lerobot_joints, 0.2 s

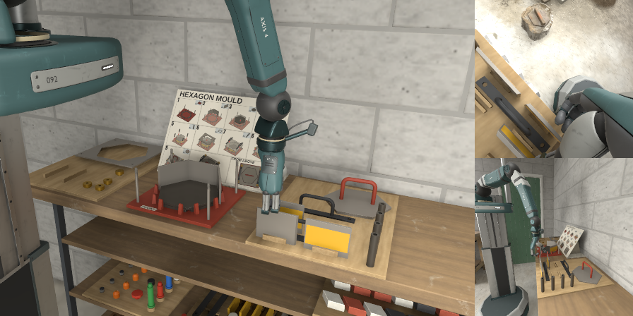R joints -48 70 90 20 141, 404 395 122, 4 60 -80, -5 -80 -60, 35, tips 13 20 126, 23 69 99, 5 71 105. Torso joints 965. Base. Camera 545 -494 553, -25 90 -35, 96 27 3
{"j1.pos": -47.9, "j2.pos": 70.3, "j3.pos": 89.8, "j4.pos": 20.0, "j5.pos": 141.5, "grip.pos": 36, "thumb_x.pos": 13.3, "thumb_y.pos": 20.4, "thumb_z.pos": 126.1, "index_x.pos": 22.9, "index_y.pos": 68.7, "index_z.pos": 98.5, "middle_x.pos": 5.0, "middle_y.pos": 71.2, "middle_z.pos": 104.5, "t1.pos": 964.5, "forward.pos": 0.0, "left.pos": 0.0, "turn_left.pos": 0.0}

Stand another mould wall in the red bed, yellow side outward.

{"j1.pos": -47.9, "j2.pos": 70.2, "j3.pos": 89.8, "j4.pos": 20.0, "j5.pos": 141.5, "grip.pos": 20, "thumb_x.pos": 14.9, "thumb_y.pos": 35.3, "thumb_z.pos": 124.2, "index_x.pos": 22.9, "index_y.pos": 68.8, "index_z.pos": 98.6, "middle_x.pos": 4.4, "middle_y.pos": 70.8, "middle_z.pos": 104.3, "t1.pos": 964.5, "forward.pos": 0.1, "left.pos": 0.0, "turn_left.pos": 0.0}
